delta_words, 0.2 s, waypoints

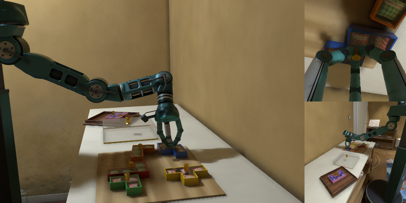R 61 367 1102, 12 99 0, 14 -2 99, 7, tips 0 -10 152, 12 7 152, -11 6 152. Base. Camera 1214, -1 18 98, 100 3 0

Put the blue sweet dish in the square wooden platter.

R up 29 tipaway 0 close 7t500512494i485491491m515492491 B500500500
